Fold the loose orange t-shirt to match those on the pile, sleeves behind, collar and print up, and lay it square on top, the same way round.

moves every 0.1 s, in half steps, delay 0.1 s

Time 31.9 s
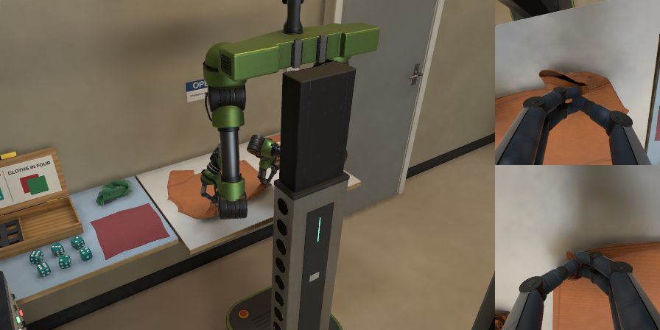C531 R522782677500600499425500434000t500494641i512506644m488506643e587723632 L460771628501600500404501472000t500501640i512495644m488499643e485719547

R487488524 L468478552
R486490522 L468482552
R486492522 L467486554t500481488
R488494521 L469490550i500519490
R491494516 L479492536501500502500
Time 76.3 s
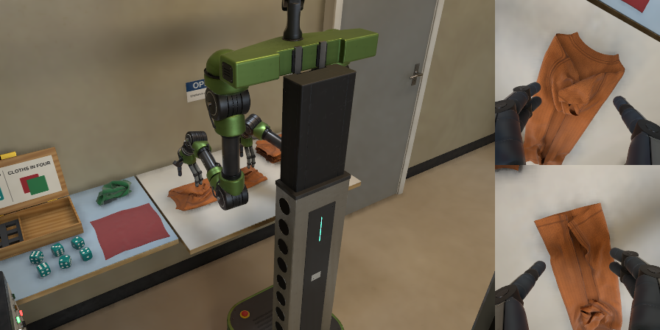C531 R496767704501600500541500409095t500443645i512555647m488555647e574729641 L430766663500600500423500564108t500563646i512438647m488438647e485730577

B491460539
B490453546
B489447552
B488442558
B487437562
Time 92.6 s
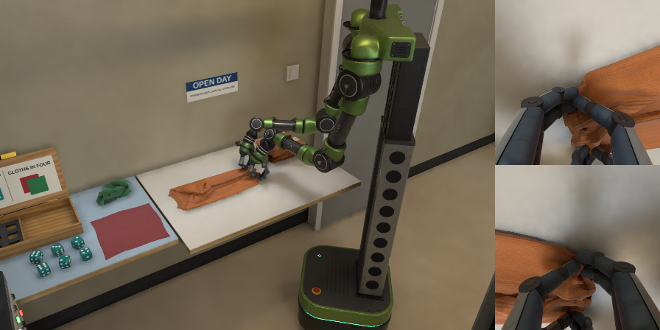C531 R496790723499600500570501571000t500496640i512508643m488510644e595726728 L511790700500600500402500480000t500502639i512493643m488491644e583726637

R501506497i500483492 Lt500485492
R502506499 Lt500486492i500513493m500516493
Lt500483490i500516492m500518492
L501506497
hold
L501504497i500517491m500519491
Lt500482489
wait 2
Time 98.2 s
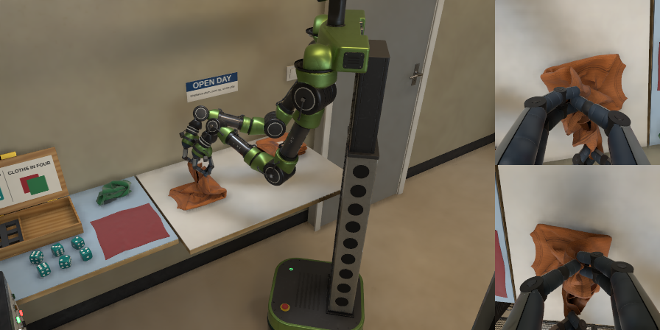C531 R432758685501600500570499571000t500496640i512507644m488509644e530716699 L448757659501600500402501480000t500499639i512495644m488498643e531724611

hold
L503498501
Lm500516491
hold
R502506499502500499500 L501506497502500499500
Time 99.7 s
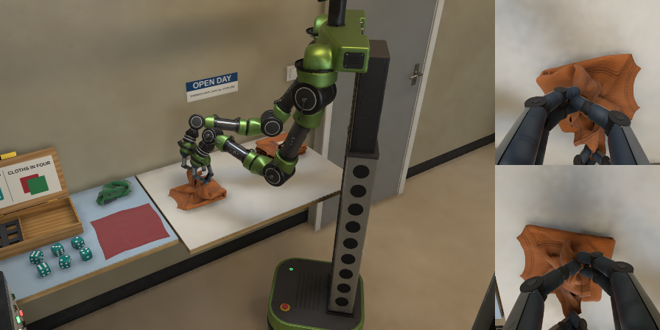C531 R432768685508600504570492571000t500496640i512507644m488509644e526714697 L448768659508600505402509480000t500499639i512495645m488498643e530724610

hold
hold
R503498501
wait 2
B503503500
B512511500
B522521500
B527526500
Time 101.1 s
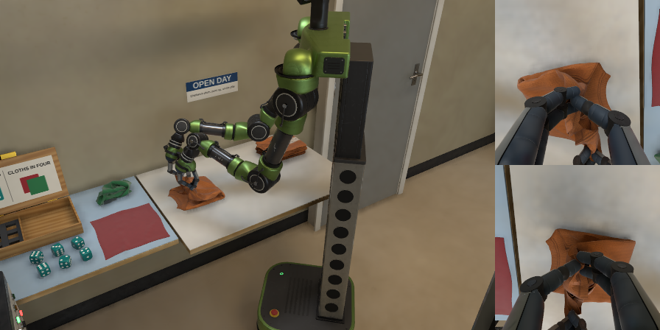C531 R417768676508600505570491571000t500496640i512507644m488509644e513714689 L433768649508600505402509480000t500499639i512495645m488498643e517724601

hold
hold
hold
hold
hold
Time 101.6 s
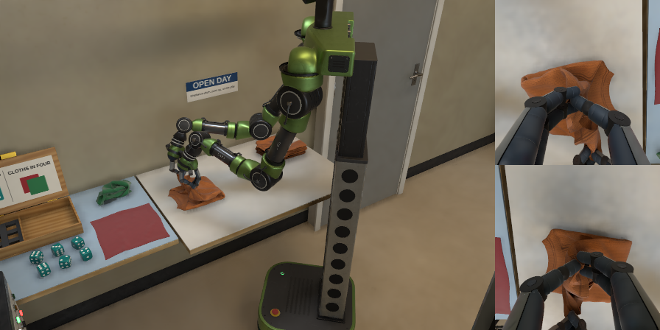C531 R418768677508600504570491571000t500496640i512507644m488509644e513714690 L434768650508600505402509480000t500499639i512495645m488498643e517724602

hold
hold
hold
hold
hold
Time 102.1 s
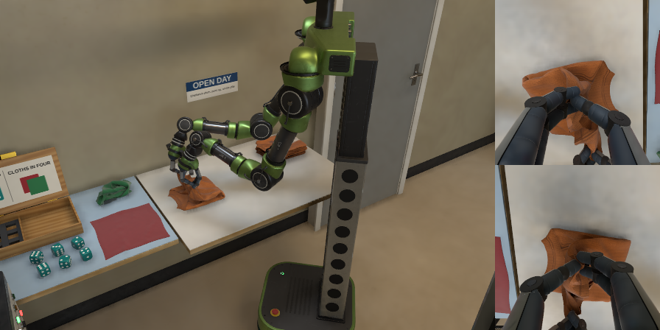C531 R419768677507600504570492571000t500496640i512507644m488509644e514714689 L435768651508600504402508480000t500499639i512495645m488498643e517724602

hold
hold
R501510497502500496500 L501510497502500496500
R497522495504500492500 L497522495504500492500
R491530494508500490500 L491532494508500490500
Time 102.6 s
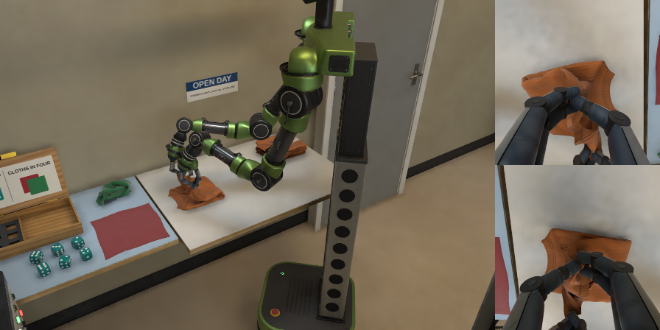C531 R419769677509599505570490571000t500496640i512507644m488509644e513714689 L435769650509599505402510480000t500499639i512495645m488498643e517724602

R491532494509500489500 L491534494508500490500
R491532494509500489500 L493534493508500490500
R493532493506500488500 L495532493508500490500
R494530495506500488500 L495530493509500489500
R497530495508500490500 L497530495509500489500
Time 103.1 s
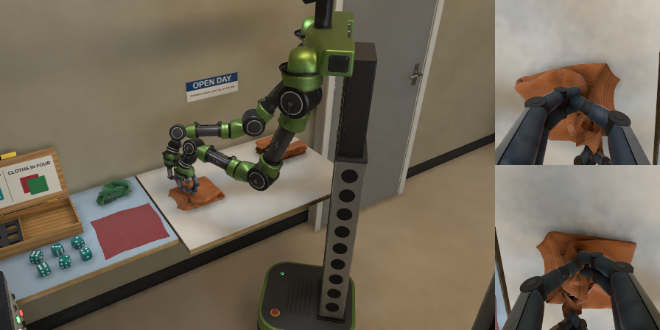C531 R417776676517598510569481570000t500496640i512507644m488509644e506708687 L433776649517598510403518481000t500499639i512495645m488498643e514723601

R497532495508500490500 L495532493508500490500
R497530495506500491500 L497530495508500490500
R498518497504500492500 L498520497504500492500
hold
hold
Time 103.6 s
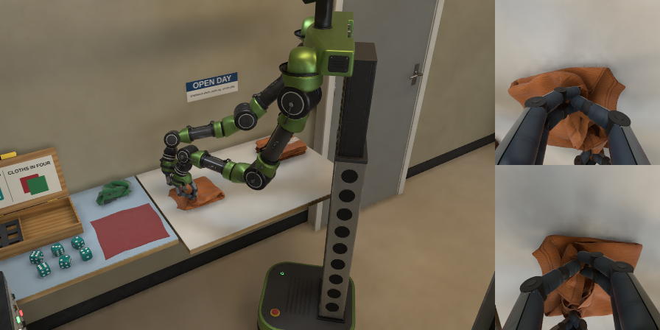C531 R415782675525596515567471569000t500496640i512507644m488509644e496700685 L432782648525596516406528482000t500499639i512495645m488498643e511722601

hold
hold
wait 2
L501500502
hold
hold
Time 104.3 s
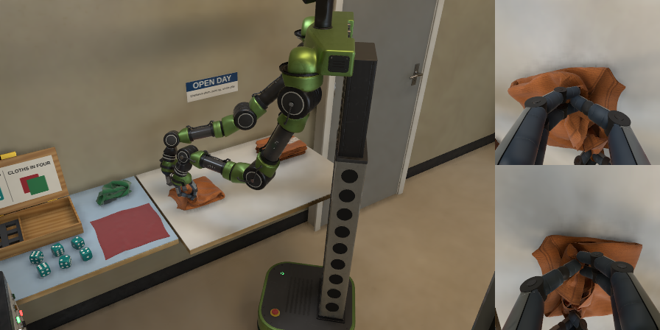C531 R415783675526595515567471569000t500496640i512507644m488509644e496699685 L432783649525596515406528482000t500499639i512495645m488498643e511722601

hold
R504500499499498503500 L502498499499500503500m500515492
R502500499497498507500t500512494i500488495m500487495 L501498497498500504500t500490494i500513493m500509495
R501500497496498508500t500496502i500501500m500500499 L498498497495500506500t500508502i500497499m500494501
R497498495495500511500t500487505i500509502m500507502 L494498495494500509500t500514506i500493502m500490503
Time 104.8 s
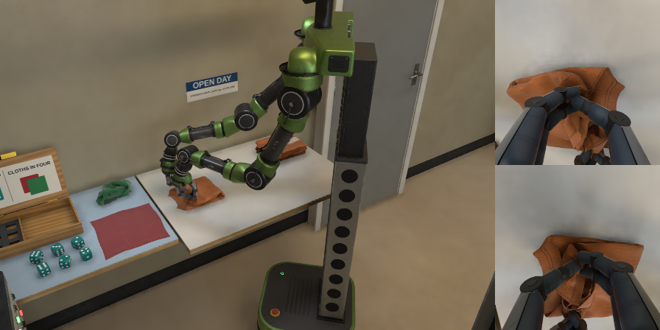C531 R415783675523596515567473570000t500496641i512507644m488509645e497700685 L432783648524596515405526482000t500499639i512495645m488498643e511722601

R493496493494500512500t500479505i500517502m500515502 L488498494494500512500t500525506i500482502m500482503
R489498491492500513500t500485504i500510502m500510502 L484498491493500515500t500514505i500491503m500490503
R484498487490500514500t500489501i500510501m500510501 L480498489490500517500t500514501i500488501m500487501
R479498483488500518500 L476498487488500518500i500493500m500492500
R477498482489500520500 L474500487488500518500
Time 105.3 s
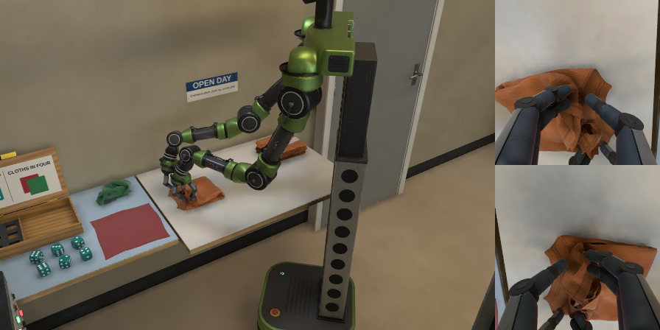C531 R412783673514599509569483571028t500476646i512521647m488522647e500703686 L428783647514599509403516481024t500521645i512481647m488481647e512722601

R476500480488500521500t500499500m500501500 L473500485489500520500t500502500
R475500481488500521500 L473500485488500521500
R475500481488500521500 L473500485488500521500
R479494483488500518500 L475496485488500518500
R483486485491500516500 L479486488491500516500
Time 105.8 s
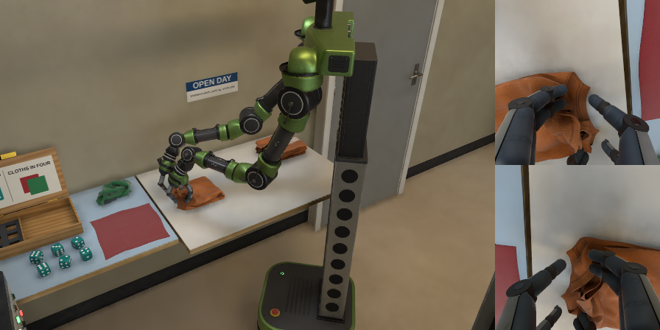C531 R406783669501600501570499572033t500474646i512524647m488524647e502705687 L422783644501600501402501480032t500525645i512476647m488476646e513722602

R489468491494500512500 L488466489494500512500
R496448498496500508500 L500448493494500509500
R510426508496500505500 L516428499
R525414519 L532416504
R539410529 L547410511
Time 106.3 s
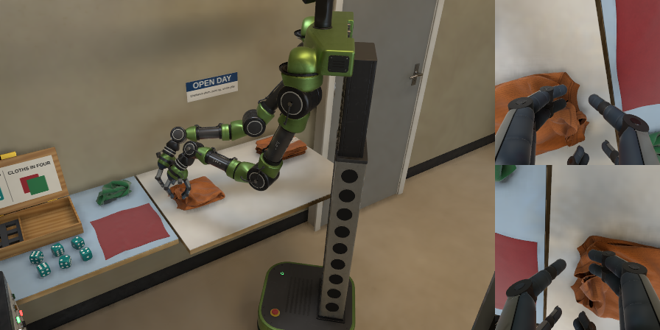C531 R404773667492600496569509571033t500474646i512524647m488524647e506709687 L420773642492600495402492480032t500525645i512476647m488476646e514723601

R547412533 L557412516
R549424536 L560424517
R546436534 L557436516
R532460524 L538460510
R517480510 L521480505
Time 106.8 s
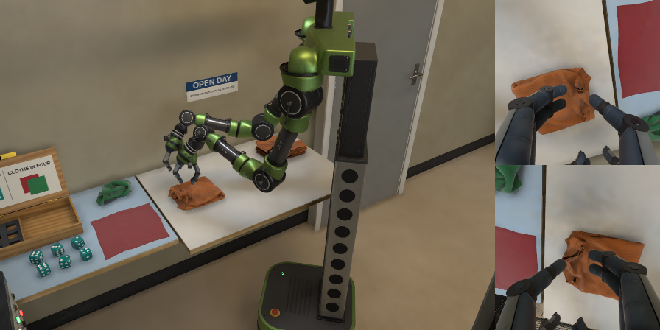C531 R414756675491600495569509571033t500474646i512524647m488524647e516715690 L432756645492600495402491481032t500525645i512476647m488476646e520725601

hold
hold
hold
R515518507502502496500t500504500i500496500m500497500 L505518511507500500500t500497500i500503500m500503500
R526538516504502495500t500507498i500495499m500495499 L509534523512502499500t500494498i500505499m500504499
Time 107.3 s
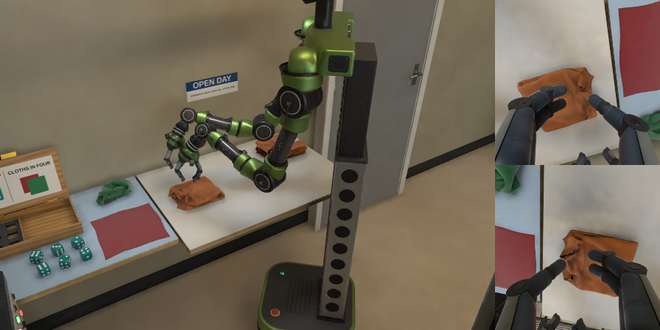C531 R415755676492600496569509571032t500474646i512524647m488524647e517716691 L433755645493600495402492481032t500525645i512476647m488476646e520725601

R534554520504504492500t500504500i500497500m500497500 L509550530514504500500t500497500i500503500m500503500
R530558518504504492500t500505500i500495500m500495500 L507550531516504501500t500496500i500504500m500504500
R523560516504504492500m500496500 L502554528517504500500t500498501i500504500
R517562510504504492500t500504500i500495500m500495500 L500554522517504500500t500497500i500504500m500504500
R511560505t500505500i500495500m500495500 L497556517513504501500t500496500i500504500m500504500
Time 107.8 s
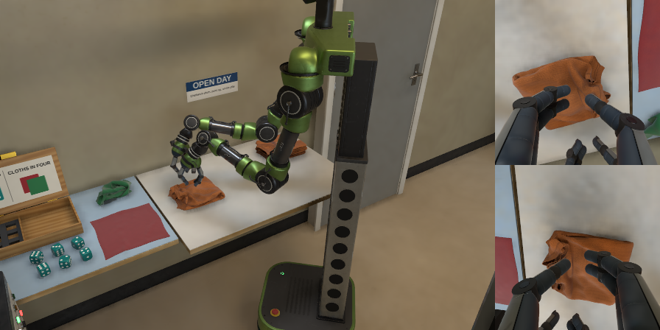C531 R420766679497600498572503570020t500481645i512518647m488518647e520718691 L434765651493600505402494482022t500520645i512481646m488481646e522726599

R506560501502502496500t500505500i500495500m500495500 L495556513510502500500t500496500i500504500m500504500
R502562499t500505499i500496499m500496499 L492556510t500496500i500504500m500504500
R498560497t500514494i500489496m500489496 L491554508i500502500m500502500
R490544492t500504499i500497499m500497499 L487538499501500502500t500490496i500508497m500508497
R484522487t500508497i500493498m500494498 L486522490t500499500i500501500m500502500
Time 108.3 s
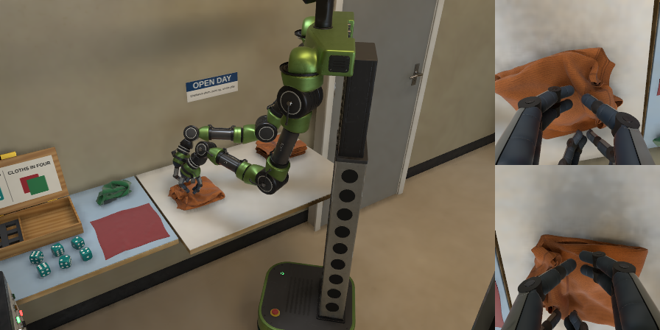C531 R421781680501600500573500569000t500493643i512509645m488509645e520718691 L432779655493599512402495483011t500514645i512487646m488486646e522726599

R478506486t500493503i500504502m500504502 L485508481t500494497i500505498m500505498
R477500484m500504502 L485504479t500503503i500498502m500498502
R476500483 L485504479t500498500i500502500m500502500
R477500482 L485504479t500492497i500506498m500506498
R476500483 L485506479t500488494i500510496m500509496
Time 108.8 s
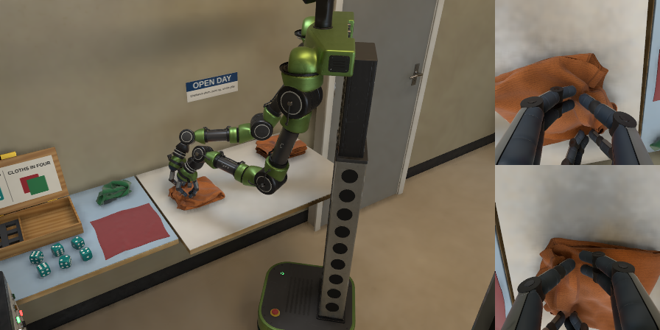C531 R416783677500600500573500569006t500488645i512511646m488511646e514715690 L428781651493599512402495483003t500510644i512490646m488490646e521726598

R477502484 L485506479t500494497i500505498m500505498
R477504484 L487508477t500501501i500500501m500500501
R477504484 L487510477t500503502i500498501m500498501
R479504483 L488510479t500509504i500493503m500494503
R479504483 L488510479i500494502m500494502
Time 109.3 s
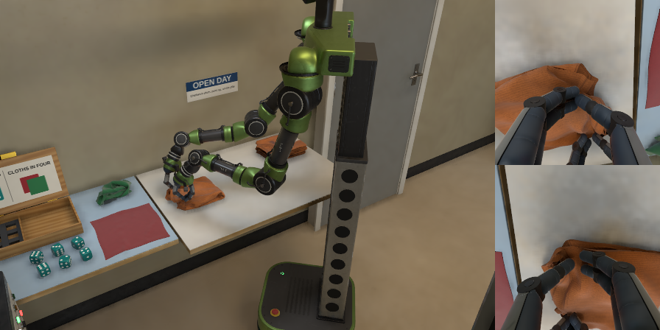C531 R410784673501600500573500569007t500487645i512511646m488512646e508710689 L425783647493599512402495483000t500506643i512494645m488493645e520725597

R483506485 L490508482
R489502491
hold
L502498499
hold
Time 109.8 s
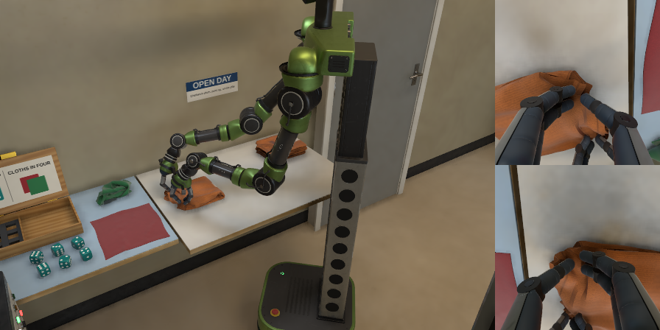C531 R407785671500600500573500569007t500487645i512511646m488512646e503706688 L423785644493599512402495483008t500513645i512488647m488488647e519725597

hold
R503496501 L503498501
R502486499e494484499 L503488501e497486502
R502470499e494466499 L503470501e497470502
R502450499e496452501 L502452499e497454502
R503438501e498448501 L502438499e497448502
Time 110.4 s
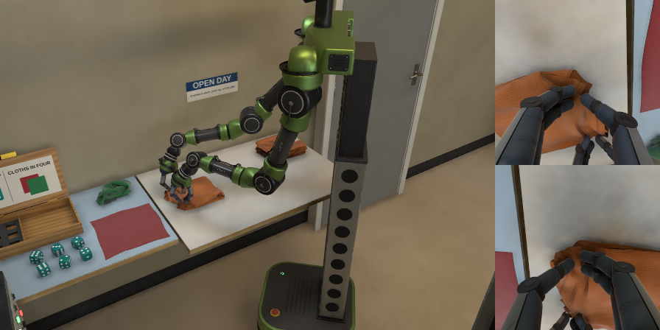C531 R407783671500600500573500569007t500487645i512511646m488512646e503704687 L423782644493599512402495483008t500513645i512488647m488488647e520724597

R504438499e498448501 L502438499e497448502
R504442499e496446501 L503442501e497448502
R503446501e494444499 L501446502e497448502
R503446501e493444500 L501448502e497448502
R503452501e493442500 L500454500e497448502
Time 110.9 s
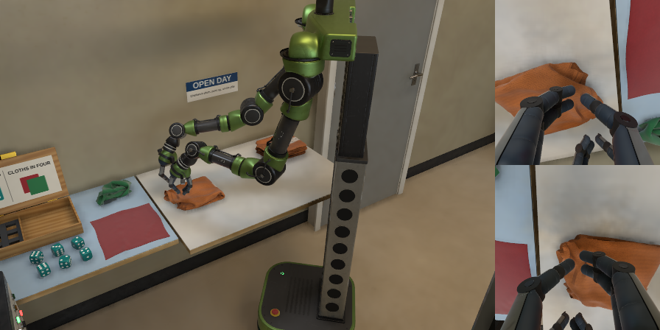C531 R407771671500600500573500569007t500487645i512511646m488512646e503694687 L423770644493599512402495483008t500513645i512488647m488488647e520713597

R503464501e490444500 L502466499e497452502
hold
hold
hold
hold
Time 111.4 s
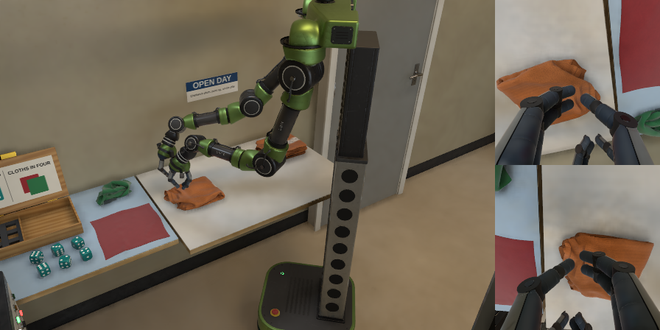C531 R407764671500600500573500569007t500487645i512511646m488512646e503685688 L423764644493599512402495483008t500513645i512488647m488488647e519704597

hold
R513498501500496500500t500497500i500503500m500503500 L505492487500502500500t500502500i500498500m500498500
R524498503500494500500t500495500i500505500m500505500 L506486474500504500500t500504500i500496500m500496500
R533500506500490500500t500487500i500513500m500513500 L508482463497506499500m500497500
R533500506500490500500t500496500i500504500m500504500 L507480461497506499500t500504500i500496500m500497500
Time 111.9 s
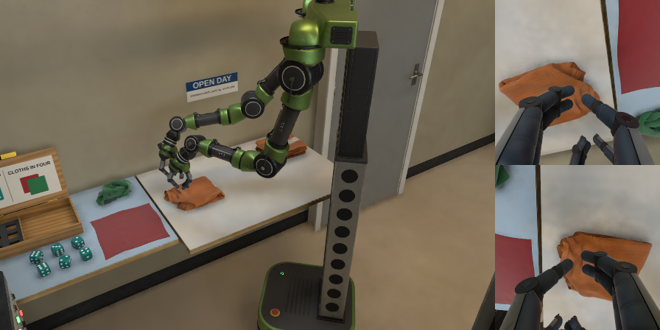C531 R409764671500600500571500570013t500484645i512515646m488515646e504686688 L423762641493599512401495484012t500515645i512486647m488486647e520705596

R533500506500490500500t500490500i500510500m500510500 L508482463497506499500i500497500m500497500
R532502504500490500500t500496500i500504500m500504500 L510484462497506499500t500504500i500496500m500496500
R531502503500490500500t500488500i500513500m500512500 L511486463
R530504501500490500500t500497500i500504500m500504500 L511484463497506499500t500504500i500496500m500496500
R529502499500490500500t500490500i500510500m500510500 L513486462
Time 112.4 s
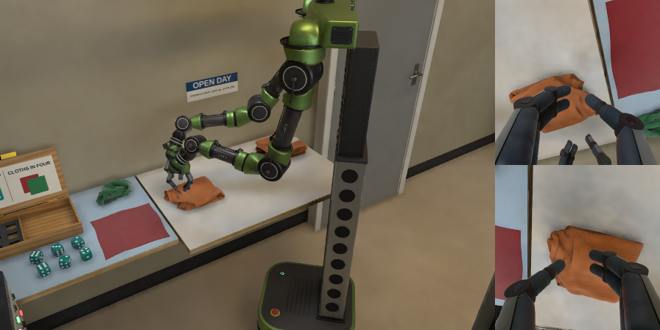C531 R416765672500600500565500576039t500471645i512528646m488527647e511692689 L425759633494599511401495489022t500520645i512481647m488481647e524706592

R530504498500490500500t500496500i500504500m500504500 L515486463497506499500t500503500i500496500m500496500
R530504498500492500500t500489500i500512500m500512500 L515486463497506499500
R530506498500492500500t500497500i500504500m500504500 L517488464498506501500t500503500i500497500m500497500
R529506497500492500500t500490500i500510500m500511500 L518488466t500502500
R529508497500492500500t500496500i500503500m500504500 L518490466501504502500t500502500i500498500m500498500
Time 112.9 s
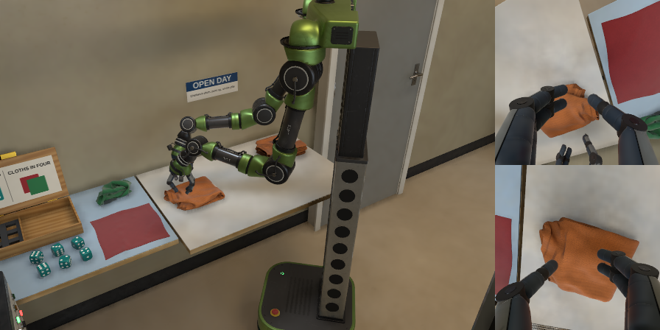C531 R421766672500600500560500580058t500462645i512537647m488537647e517695689 L428756625494599509400495493030t500524646i512477647m488477647e528707589

R528508495500492500500t500489500i500511500m500511500 L519490465503504501500
R528508495500492500500t500497500i500504500m500503500 L519490465504504502500t500502500i500498500m500498500
R530510494500492500500t500490500i500511500m500510500 L521490464502504503500
R529512492500494500500t500496500i500504500m500504500 L522490465502504503500t500502500i500498500m500498500
R529512492500494500500t500489500i500511500m500511500 L522492465502504503500
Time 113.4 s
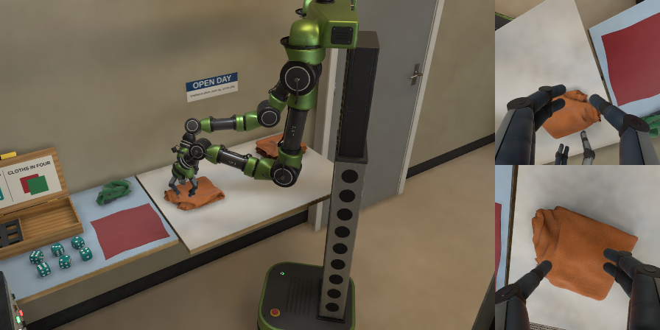C531 R428769671500600500555500584080t500451646i512548647m488548647e522698689 L432754617493599511400493496035t500527646i512474647m488474647e535708586

R529512492500492500500t500496500i500504500m500504500 L523492467504504502500t500502500i500498500m500498500
R528512491500492500500t500489500i500511500m500511500 L525494466
R529514489500492500500t500496500i500504500m500504500 L525492466502504503500t500502500i500498500m500498500
R526516489500492500500t500489500i500511500m500512500 L527494465502504503500
R526514489500494500500t500487500i500513500m500513500 L526494467502504503500
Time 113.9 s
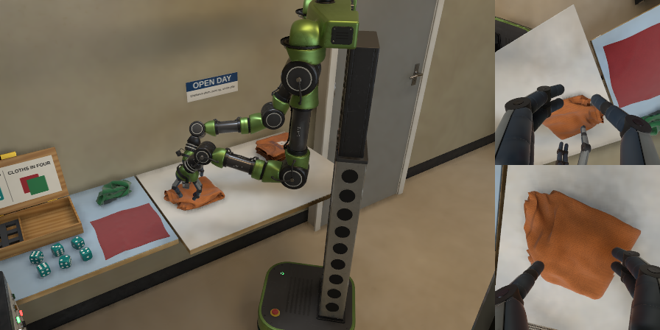C531 R433772669500600500550500587101t500440646i512558647m488558647e527700689 L436753609491599514400491499040t500529646i512472647m488472647e542708583

R519510492500496500500 L520496479
Rm500506499
L503498498
hold
hold
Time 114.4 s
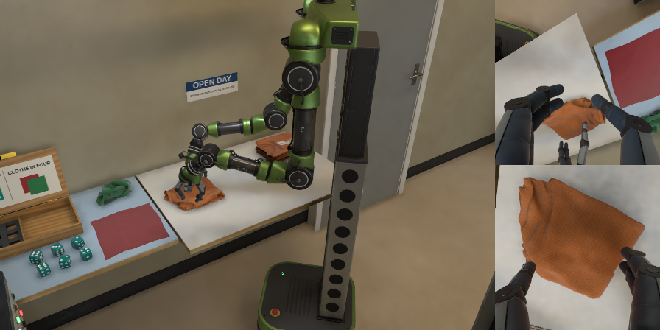C531 R436774667500600500548500588126t500428646i512571647m488571647e529701689 L439752606491598515400490500041t500530646i512471647m488471647e547708582

R503502501
R503506501 L503498501
R503510501
R502510499
R500510500
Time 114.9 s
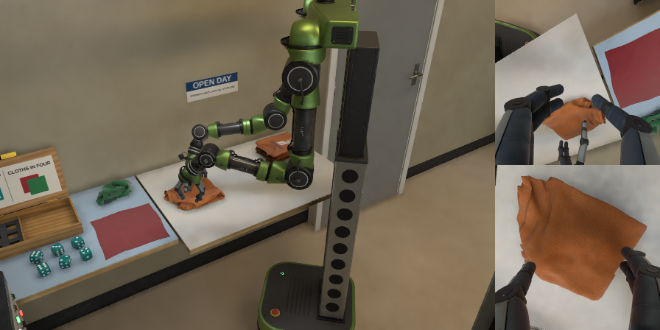C531 R436775668500600500548500588126t500428646i512571647m488571646e529701689 L439752606491598515400490500041t500530646i512471647m488471647e547708582

R503508501
R501508502
R503508501
R503508501
R503506501
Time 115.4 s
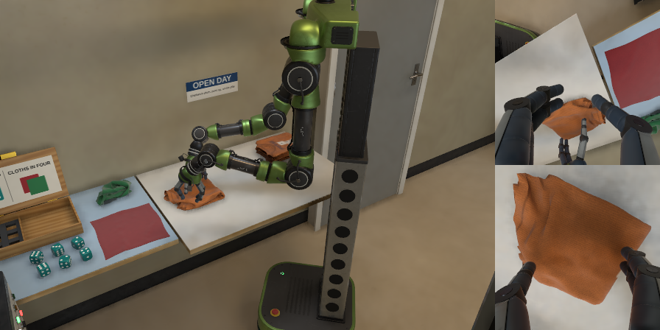C531 R436777668500600500548500588126t500428646i512571647m488571646e528701689 L439752606491598515400491500041t500530646i512471647m488471647e547708582

hold
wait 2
R500502500
R499506498
R499510498
R499512498
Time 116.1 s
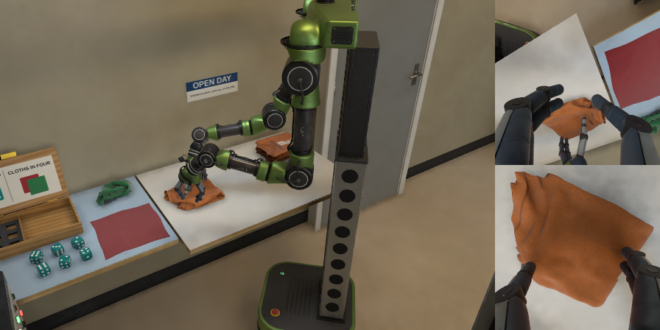C531 R436779668500600500548500588126t500428646i512571647m488571646e528701688 L439752606491598515400491500041t500530646i512471647m488471647e547708582

R499512498
R499512498
R499512498
R500512500
R502512499
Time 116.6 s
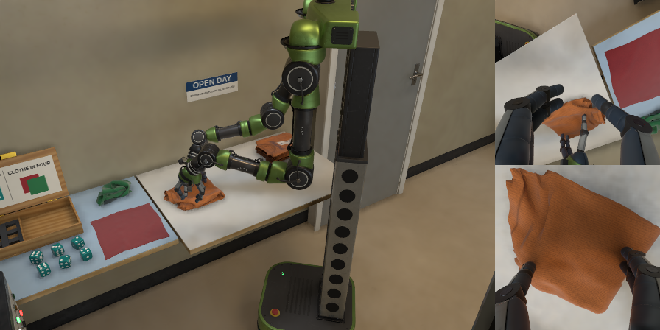C531 R435782667500600500548500588126t500428646i512571647m488571646e526700688 L439752606491598515400491500041t500530646i512471647m488471647e547708582

R500512500
R500512500
R500512500
R503512501
R503512501
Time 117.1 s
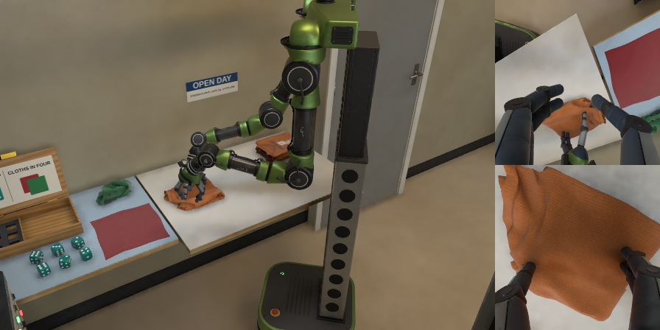C531 R435785667500600500548500588126t500428646i512571647m488571646e524699688 L439752606491598515400491500041t500530646i512471647m488471647e547708582

hold
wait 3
R503500501
hold
R503502501
R502502499
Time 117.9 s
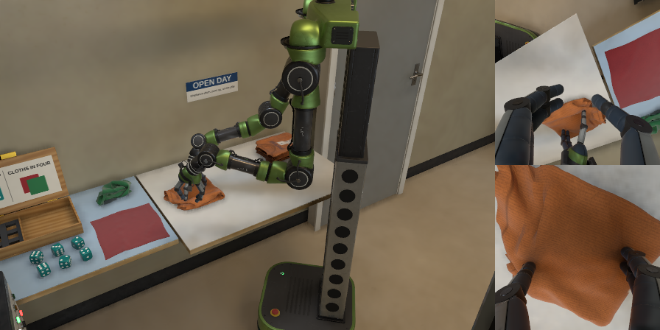C531 R435786667500600500548500588126t500428646i512571647m488571646e524699688 L439752606491598515400491500041t500530646i512471647m488471647e547708582

R502504499t500501499
hold
R503504501
R503504501i500500499
R503504501498500501500
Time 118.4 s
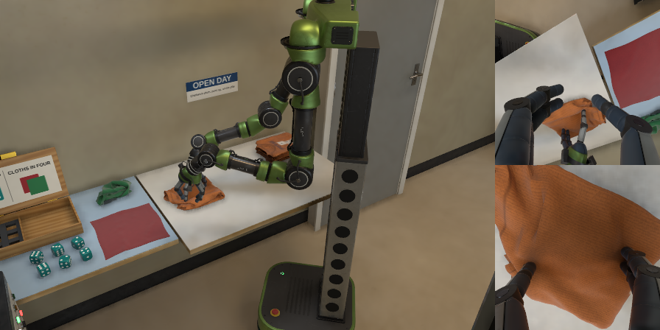C531 R435787667500600500548500588126t500429645i512571647m488571646e523699688 L439752606491598515400491500041t500530646i512471647m488471647e547708582

hold
Rt500499501
Ri500499500
R501502502m500499501
Ri500499501
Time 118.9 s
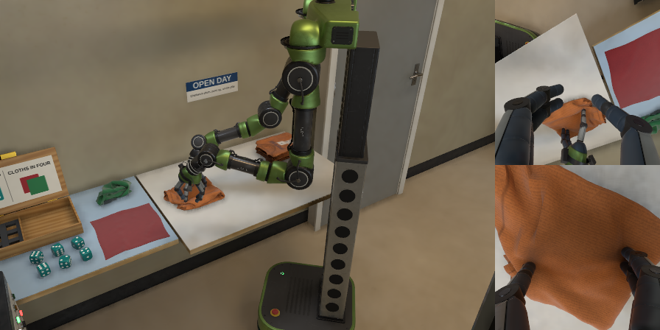C531 R435788667500600500548500588126t500427645i512571646m488571646e523699688 L439752606491598515400491500041t500530646i512471647m488471647e547708582

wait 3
R503502501
hold
Rt500501500
hold
hold
R504502499500484500500m500499499
R509502499500470500500
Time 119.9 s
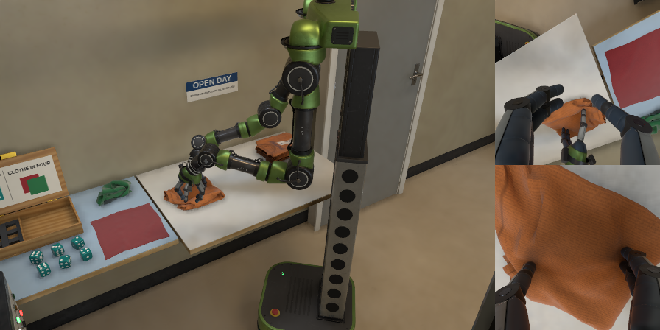C531 R435788667500600500548500588126t500428646i512571647m488571647e523698688 L439752606491598515400491500041t500530646i512471647m488471647e547708582

R512502499500460500500
R514502500500458500500
R514500500500456500500
R516500499500456500500m500500501
R516500499499456498500m500501501
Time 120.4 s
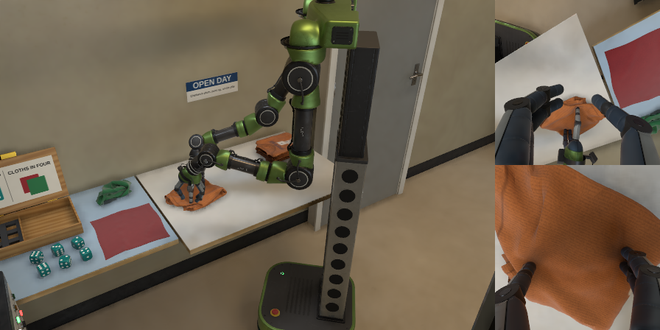C531 R437788667500600500520500598126t500428645i512571647m488570646e520697688 L439752606491598515400491500041t500530646i512471647m488471647e547708582

R514502500499456498500
R514500500499456498500
R514502500500456500500
R514500500500456500500
R513500498500458500500
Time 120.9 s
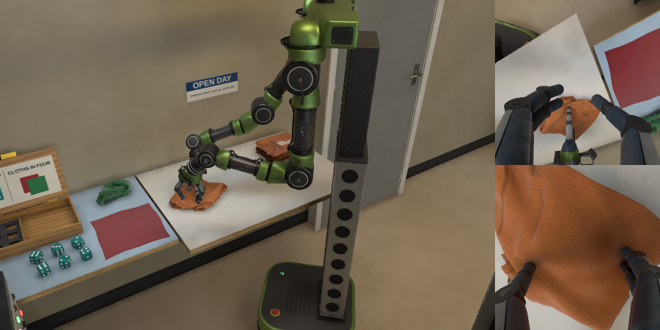C531 R439788666500600500488500599126t500428646i512571647m488572647e515694688 L439752606491598515400491500041t500530646i512471647m488471647e547708582

R512500499499470498500m500499500
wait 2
Rt500499500
hold
R504502499500496500500
R509502499500484500500
